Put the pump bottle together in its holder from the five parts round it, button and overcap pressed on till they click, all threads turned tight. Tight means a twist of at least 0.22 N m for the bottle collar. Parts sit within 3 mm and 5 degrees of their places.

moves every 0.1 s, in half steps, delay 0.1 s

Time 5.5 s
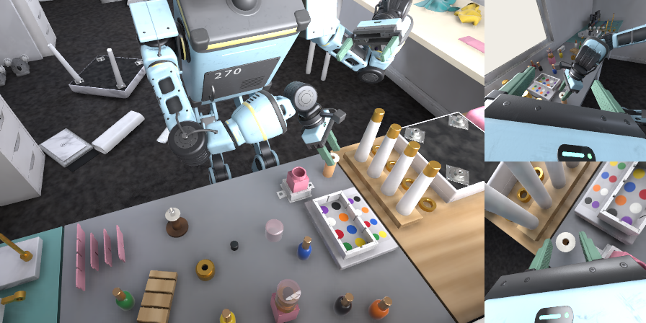C549 R567663397553581475457500410052e466636386 L577603429443526422430534563110e623656506

R500500500
hold
R500500500500500500473
hold
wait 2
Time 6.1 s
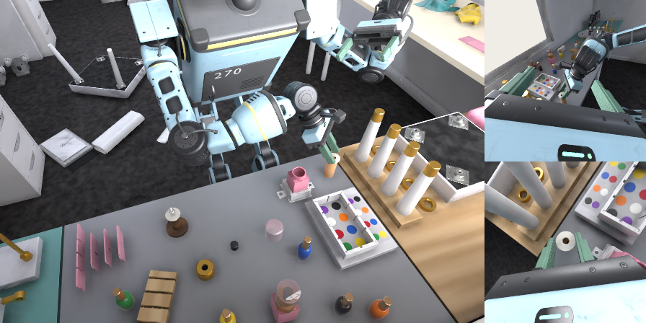C549 R567663397553581475457500410037e466636386 L577603429443526422430534563110e623656506

hold
hold
R500488500
R498466500
R488442499500502500500
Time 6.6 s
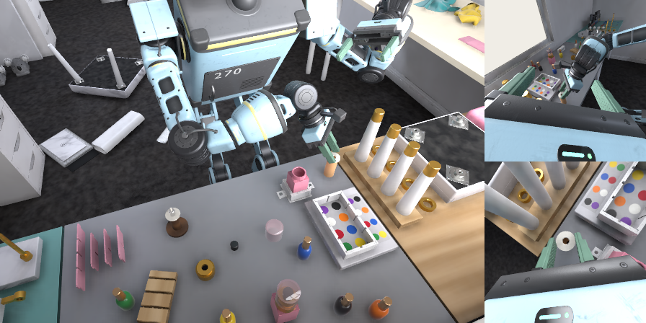C549 R567661397553581475457500410036e467635385 L577603429443526422430534563110e623656506

R471426495500506500500e492458483
R453420489500510500500
R440422486500512502500
R430436485500512502500
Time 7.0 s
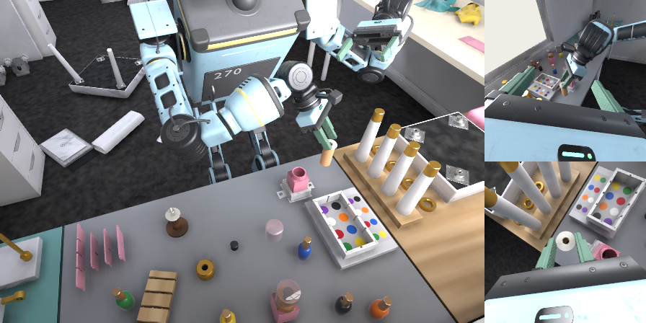C549 R560645396552581472452500412036e465628382 L577603429443526422430534563110e623656506

R420452484500512500500
R410470483500514500500
R404488482500514502500
R412498483500512502500
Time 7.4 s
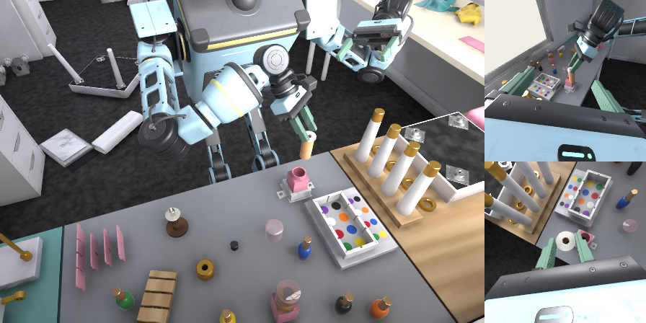C549 R542636392549581467444500417036e454623378 L577603429443526422430534563110e623656506

R432502487500508502500
R459502492
R482502498500502500500
hold
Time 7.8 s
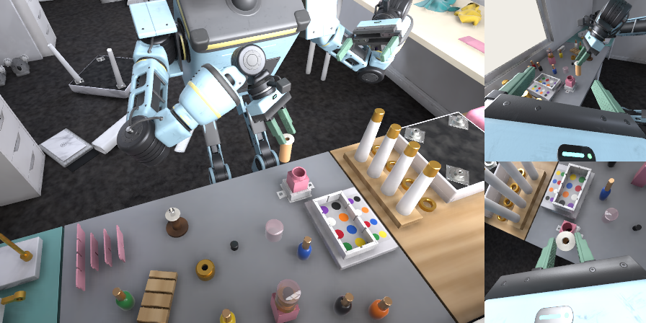C549 R530636390547581465440500420036e442624377 L577603429443526422430534563110e623656506

hold
hold
R515502488
R528504477
R537504472
